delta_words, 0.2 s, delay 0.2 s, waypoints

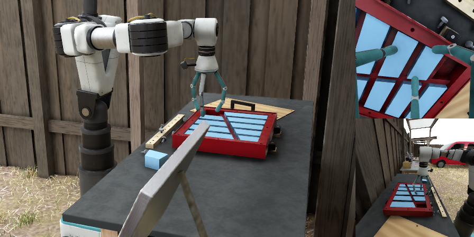R 105 431 1495, 1 100 2, 33 -3 94, 71, tips 0 -42 200, 37 21 199, -36 21 199. Base. Camera 521, 0 30 96, 100 0 0

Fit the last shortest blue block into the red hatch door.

R left 71 up 9 near 121 cw 3 tipleft 1 open 1t500500500i500501501m501500500 B500500500
